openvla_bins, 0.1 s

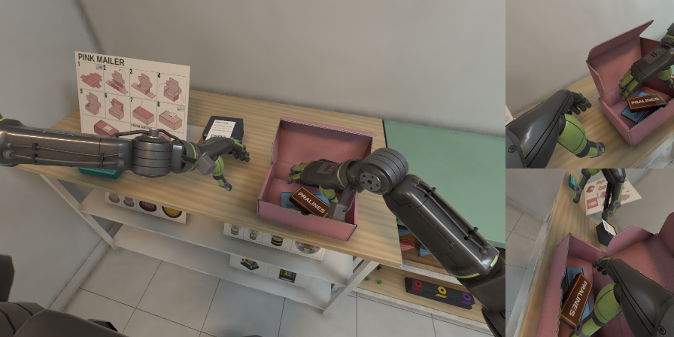R 155 70 614, 8 57 82, -73 -52 44, 96, tips 15 -25 117, 20 117 119, 3 116 119, -13 113 117, -28 108 99. L -40 7 584, 40 57 72, -44 81 -39, 73, tips 15 -3 124, 21 -91 125, 4 -91 125, -13 -91 121, -28 -92 108. Base. Head 16 47. Camera 576, 0 -68 -73

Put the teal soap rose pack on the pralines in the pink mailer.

127 123 120 128 128 128 255 128 128 128 128 127 129 128 128 128 128 128 128 128 128 128 128 128 128 128 128 128 193 128 128 128 128 128 128 128 128 128 128 128 128 128 128 128 128 128 128 128 128
